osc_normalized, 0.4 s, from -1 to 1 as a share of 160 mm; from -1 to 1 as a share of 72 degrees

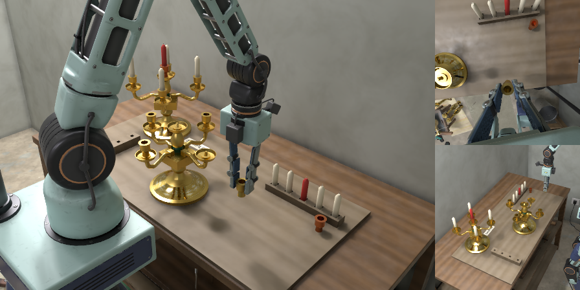R 393 -52 994, 0 1 -100, 14 -99 -1, 28. Base. Camera -275 -615 1613, 62 60 -51, 70 -71 1

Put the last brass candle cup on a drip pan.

[0.136, 0.527, 0.204, 0.003, -0.002, 0.051, 0.73, 0.000, 0.000, 0.000]
